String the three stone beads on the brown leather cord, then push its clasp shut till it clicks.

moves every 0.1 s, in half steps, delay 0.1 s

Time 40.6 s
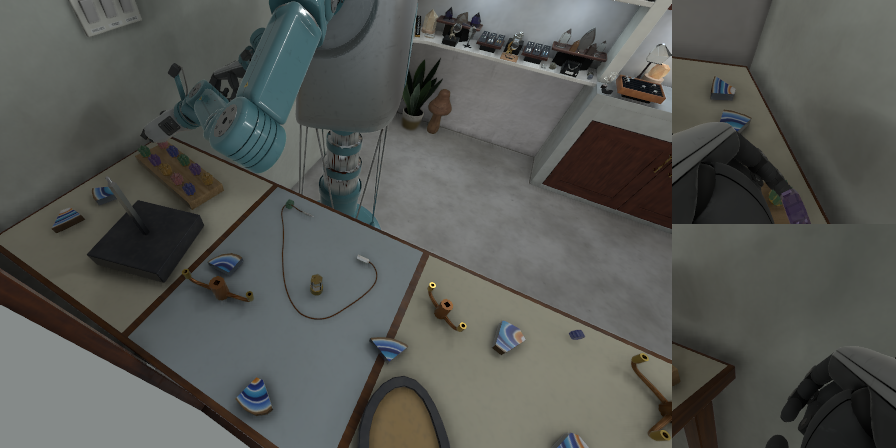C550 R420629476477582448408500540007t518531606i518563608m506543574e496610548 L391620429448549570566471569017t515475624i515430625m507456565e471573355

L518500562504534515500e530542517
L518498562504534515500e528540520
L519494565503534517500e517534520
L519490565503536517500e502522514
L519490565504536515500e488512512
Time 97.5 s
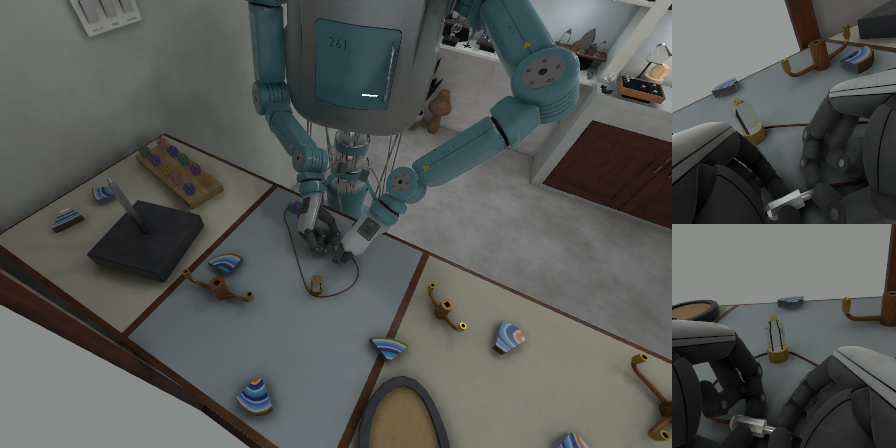C550 R508648353559568457440501420000t518537606i519553608m506545563e462613459 L513648351469594514551504586000t519465606i519444607m507455563e594557375

Rt500499500i500501500 Lt500501500i500499500
Rt500498500 Lt500501500
R497504501i499503500 Lt500502501i500499500
Rt500497500i500503500 Lt500503500i500498500
Rt500494501i499508500m500500502 Lt499506501i499493500m500500502
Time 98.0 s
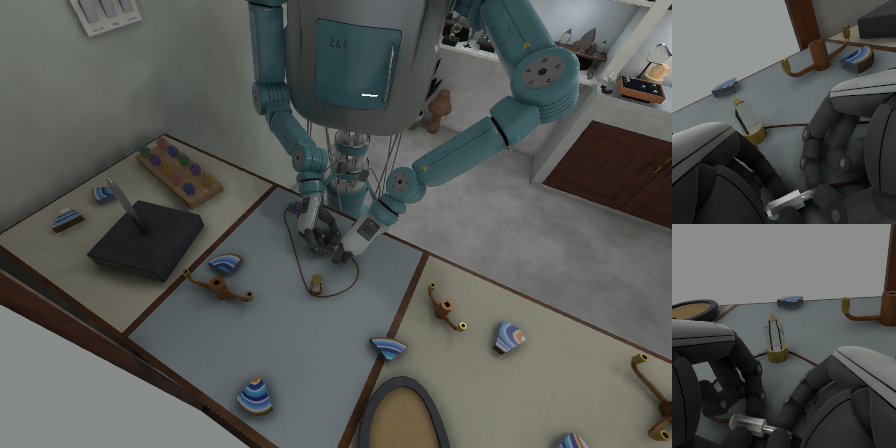C550 R508648354559568457440501420000t518536606i519554608m506545563e462613460 L513648351469594514550504586003t519466605i518442608m507455563e594557375

Rt499491500i498516500m500501504 Lt498513501i498486499m500501506
Rt498486501i497522499m500499507 Lt497520502i497479498
Rt497483502i496525497m500498511 Lt497521501i498486499m500500506
Rt497488502i496521497m500499510 Lt496516500i499494500m500500506
Rt497489502i497514498m500500507 Li500500501
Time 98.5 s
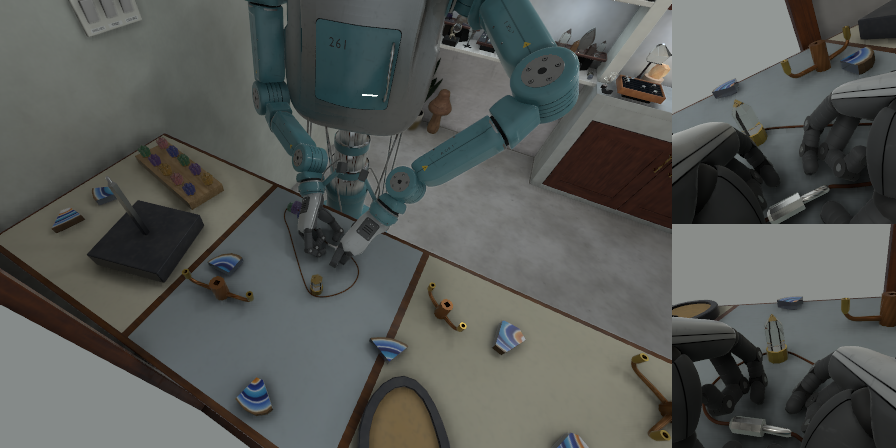C550 R508648354559568456440501420027t517519607i516580606m506543572e462613460 L512648350469594514550504586031t517484607i516422606m507456570e593556375

Rt496492501i498506500m500501506 Lt497507498i500501501m500500503
Rt496493501i499501501
Rt497499500i500492502m500500499 Lt498505498m500500501
Rt499506499i502486501m500500496
R499504502t499510499i502483500m500499495 L505508504t498504498
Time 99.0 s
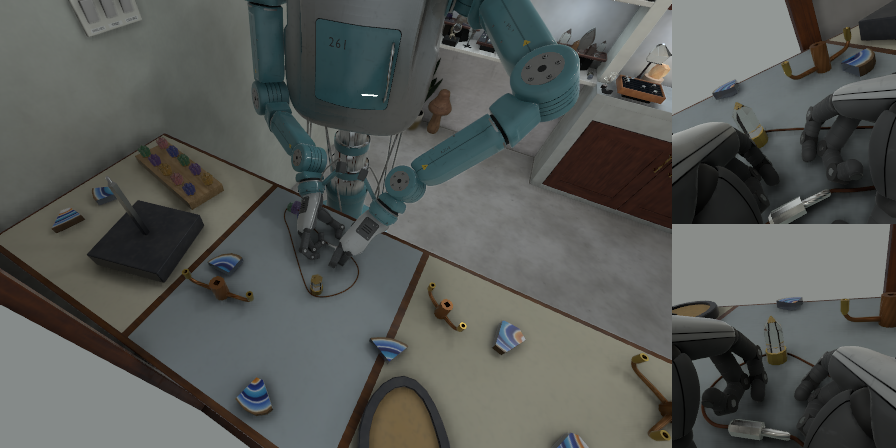C550 R508647353559568457440501420037t517513608i515585606m506544578e462613459 L512647350469594515550503586033t516487608i516422608m507456574e593555375

R499494502t499511499i501487499 L505496503
R496478500t499507498m500500497 L506480501499498502500t498503498
R488458507499506502500t500496499i499506502m500500499e480500504 L513462491502492510500t500500498
R473446518501512503500e464500505 L525452485506486519500t502496498
R460440532501516503500m500500501e451498509 L534454481509480522500t502495499
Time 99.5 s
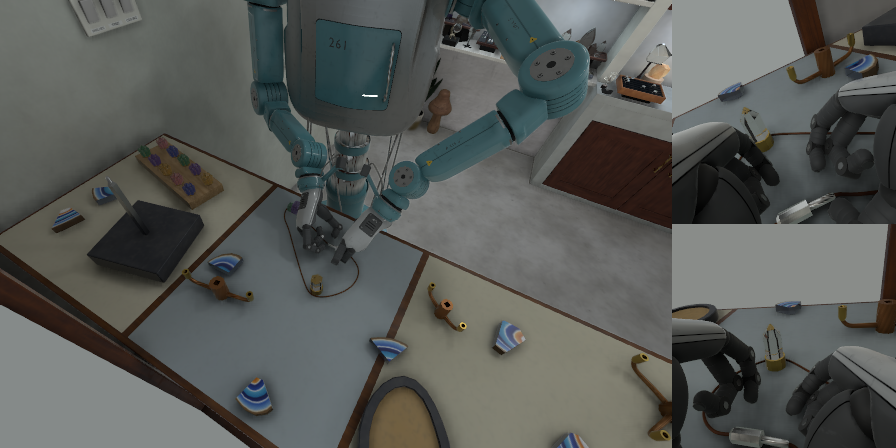C550 R507643354558569456438501421020t516523606i517571606m506544573e460613460 L514643350466593515548504588035t513489608i516422608m507456574e597553375

R450438538501520503500e448496515 L539458479510478525500t502496499
R449444540501522503500e465498521 L539462479512478526500
R456450536501520503500e482500523 L539462479512478526500
R467462526501514503500 L539464479512476526500
R479476516500510500500 L536466480510478525500
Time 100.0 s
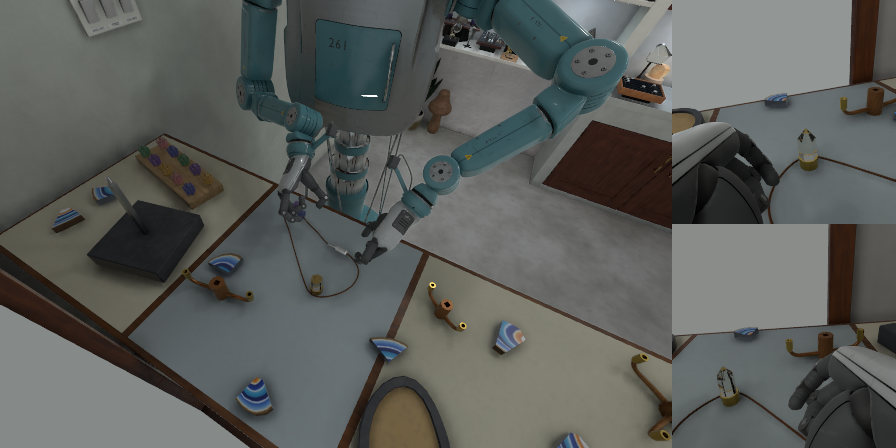C550 R494627364547570447425500434029t516517607i516578608m506544574e450613465 L524630344442580514527503596029t516483607i516422608m507456574e617555383

R488490507 L529472485508482520500
L521480488506488514500
R500500500 L510490494
L504498497501498503500
L500500500
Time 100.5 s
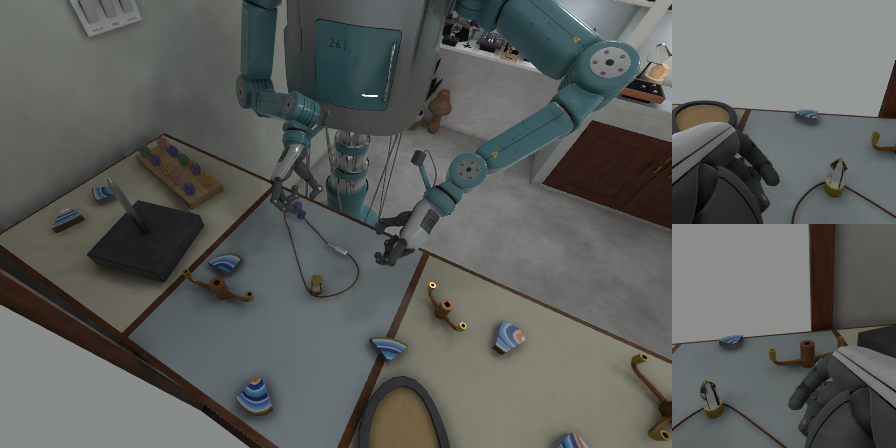C550 R491625366545570445423500436029t516517607i516578608m506544574e450613466 L529625341431571511516500599029t516483607i516422608m507456574e623557387

hold
hold
hold
hold
hold
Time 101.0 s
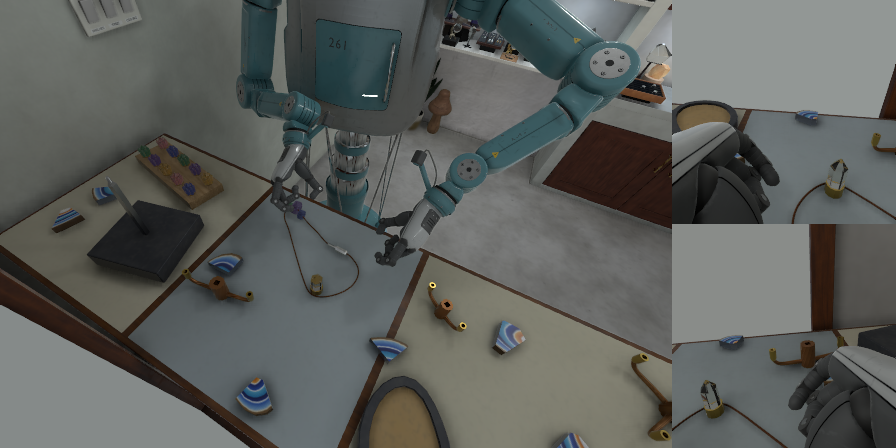C550 R491625365545570445423500436029t516517607i516578608m506544574e450613466 L529624341430571511515500599029t516483607i516422608m507456574e623557388

hold
hold
hold
hold
hold
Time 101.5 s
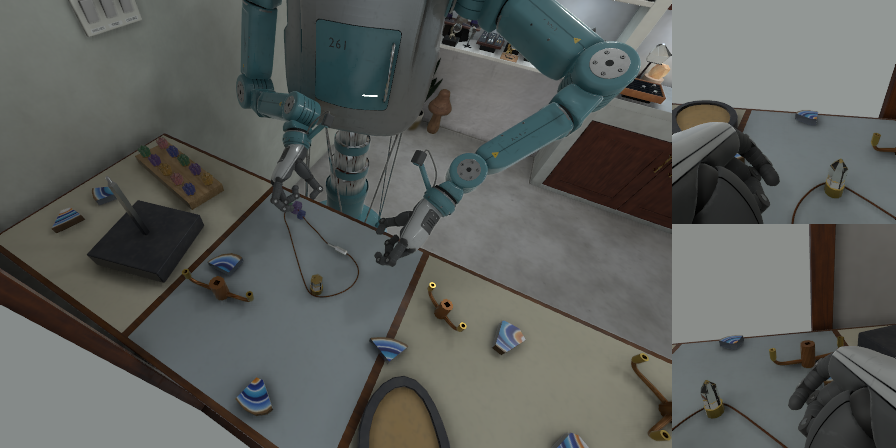C550 R491625365545570445423500436029t516517607i516578608m506544574e450613466 L529624341430571511515500599029t516483607i516422608m507456574e623557388

done
